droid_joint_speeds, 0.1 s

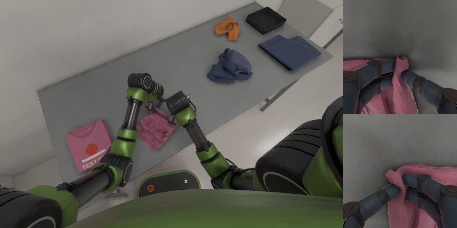R joints -23 -5 119 -22 -91 -125, 425 -87 21, -9 18 -98, -82 54 18, 1, tips 0 -7 141, 12 11 144, -12 11 145. L joints -23 15 94 23 -87 149, 506 -3 20, -18 8 -98, 49 -86 -16, 4, tips 0 9 141, 12 -12 144, -12 -12 144. Torso joints 587. Base. Camera 94 -12 772, 44 -8 -90, -18 -98 0

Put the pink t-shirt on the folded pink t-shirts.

[-0.01, 0.00, 0.04, 0.00, -0.04, -0.01, 1.00, 0.000, 0.000, 0.000, 0.000, 0.000, 0.000, 0.000, 0.000, 0.000, 0.00, 0.00, 0.04, 0.00, -0.04, 0.02, 1.00, 0.000, 0.000, 0.000, 0.000, 0.000, 0.000, 0.000, 0.000, 0.000, 0.000, 0.000, 0.000, 0.00]
